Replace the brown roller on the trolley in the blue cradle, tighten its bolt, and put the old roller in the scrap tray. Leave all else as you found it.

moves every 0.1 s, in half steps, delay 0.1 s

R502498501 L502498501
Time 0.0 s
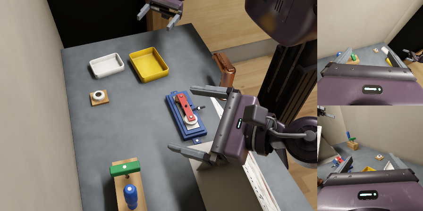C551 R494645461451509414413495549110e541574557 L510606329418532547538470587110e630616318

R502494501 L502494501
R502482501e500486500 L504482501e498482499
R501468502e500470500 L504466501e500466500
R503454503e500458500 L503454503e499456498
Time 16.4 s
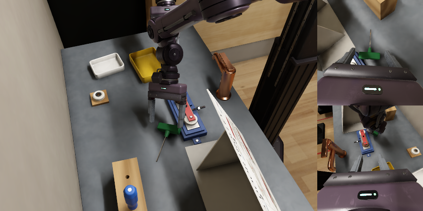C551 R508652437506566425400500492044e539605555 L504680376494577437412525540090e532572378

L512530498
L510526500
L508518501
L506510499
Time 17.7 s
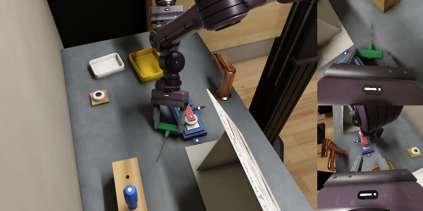C551 R508652437506566425400500492044e539605555 L506687376495577436411525538075e533577379

L502498498502500500490
hold
hold
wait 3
L502494498
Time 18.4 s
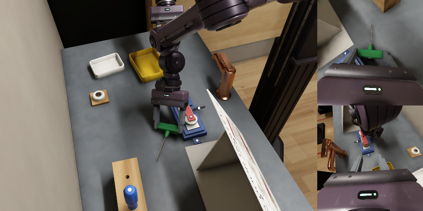C551 R508652437506566425400500492044e539605555 L506687376495577437411525538075e533577379

L500486498
L496472497
L494456497
L492440497499498504500
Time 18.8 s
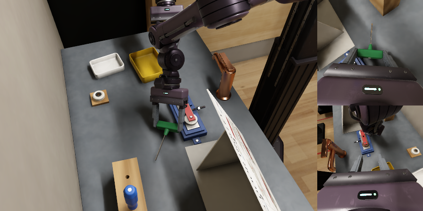C551 R508652437506566425400500492044e539605555 L505681375495578437411525539075e533573377

L493434495501492508500e497448491
L490440486501482518500e497438493
L487448480502472529500
L484460473504464537500
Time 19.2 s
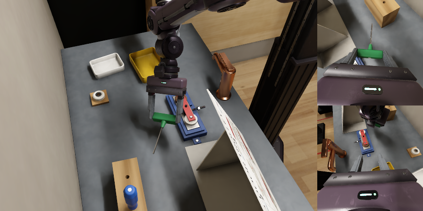C551 R508652437506566425400500492044e539605555 L502668373492577437404512527075e533561374

L478466470507458546500
L477470468509454548500
L474468470509454548500
L472466469511454548500
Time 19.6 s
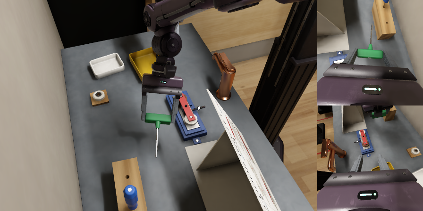C551 R508652437506566425400500492044e539605555 L497662367487578438402481498075e535558367

L474468472511454548500
L474468472513454549500
L472466473513456549500e516486476
L472466471515456547500
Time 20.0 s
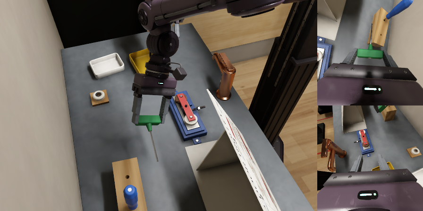C551 R508652437506566425400500492044e539605555 L489654360479577440426447459075e541555358

L474468472515454547500
L474468470517454547500
L476468470517456547500
L479468468519456545500
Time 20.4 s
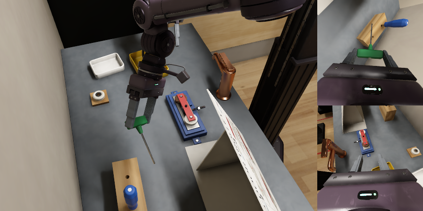C551 R508652437506566425400500492044e539605555 L484649355473576441461436434075e544554353

L481470469521456546500
L483472469521456546500e522498475
L485474467521456546500
L487476466524456544500
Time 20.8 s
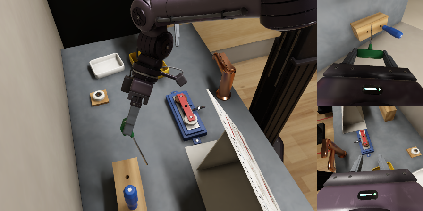C551 R508652437506566425400500492044e539605555 L479643348466575443508442419075e550553346

L492478462526456544500
L496480461526458544500
L500482460526458544500
L504486460526460542500
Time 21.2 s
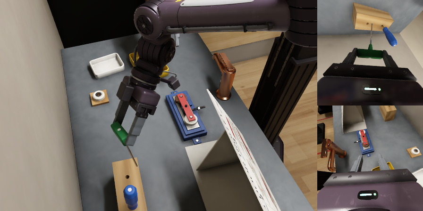C551 R508652437506566425400500492044e539605555 L477638338459573446556473422075e561555337

L506492462524464538500
L507504471518472527500
L507514481513482518500
L503514492506490511500
